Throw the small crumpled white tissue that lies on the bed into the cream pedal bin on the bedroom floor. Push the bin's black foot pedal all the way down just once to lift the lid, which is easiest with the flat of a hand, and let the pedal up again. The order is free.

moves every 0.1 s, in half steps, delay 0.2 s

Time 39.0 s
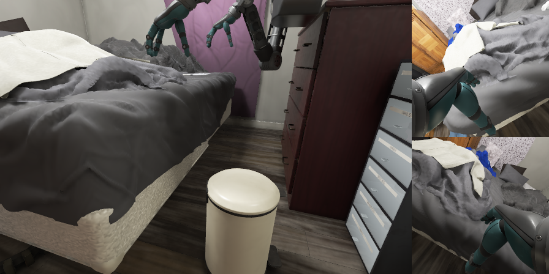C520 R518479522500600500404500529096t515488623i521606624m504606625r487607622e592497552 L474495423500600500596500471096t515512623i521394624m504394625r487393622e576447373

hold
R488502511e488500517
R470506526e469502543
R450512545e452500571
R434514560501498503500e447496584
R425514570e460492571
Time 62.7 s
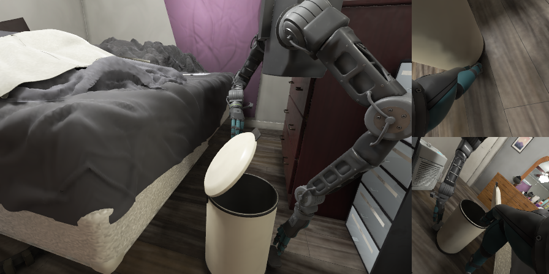C520 R541581467492596473498473404096t515487623i521602625m504606625r487606621e560527591 L603658400554584501584446501027t556396574i527357597m501353609r483357600e616523362

R499502502 L518480502e515480494
L506494500e504494499
hold
Lr500498497
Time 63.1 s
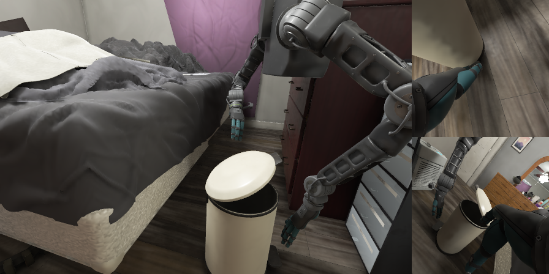C520 R541581467492596473498473404096t515487623i521602625m504606625r487606621e560527591 L608651401554584501584446501030t556397574i527357597m504347602r482357600e620518360

hold
hold
R502500501 L502502501
R502500501 L502502501
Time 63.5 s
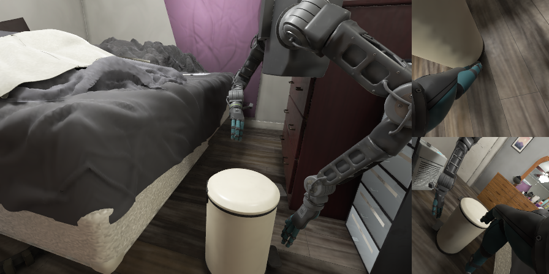C520 R541581467492596473498473404096t515487623i521602625m504606625r487606621e560527590 L608651401554584501584446501030t556397574i527357597m504347602r483357601e619518360

R502502501 Lr500497497
hold
Lr500497497
Lr499498497
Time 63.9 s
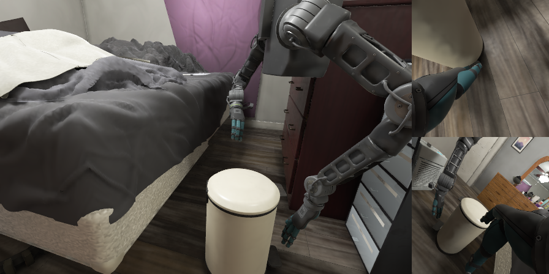C520 R541581467492596473498473404096t515487623i521602625m504606625r487606621e560527591 L608651401554584501584446501030t556397574i527357597m504347602r483356599e620518360

hold
hold
Lr500499498
Lr500499498
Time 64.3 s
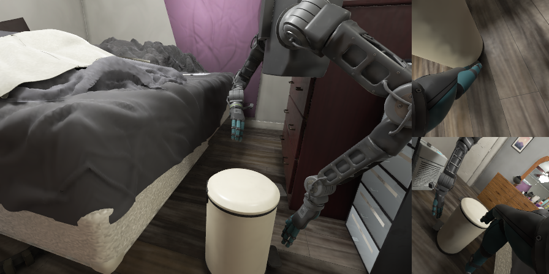C520 R541581467492596473498473404096t515487623i521602625m504606625r487606621e560527591 L608651401554584501584446501030t556396574i527357597m504347602r482356599e620518360

Lr500498497
Lr500497497
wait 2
Lr500498497
Lr500499499
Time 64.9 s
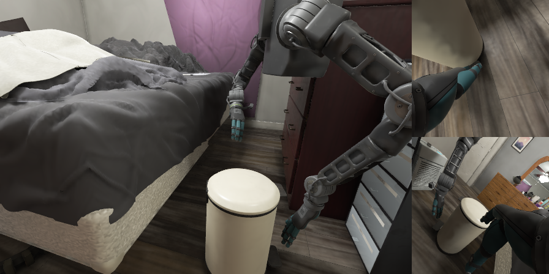C520 R541581467492596473498473404096t515487623i521602625m504606625r487606621e560527591 L608651401554584501584446501030t556396574i527357597m504347602r482355598e620518360

Lr500501500
hold
Lr500501501
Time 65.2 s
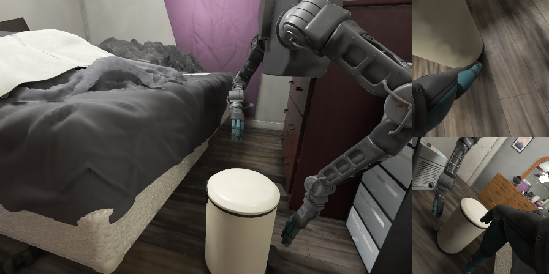C520 R541581467492596473498473404096t515487623i521602625m504606625r487606621e560527591 L608651401554584501584446501030t556397574i527357597m504347602r482354596e620518360

done
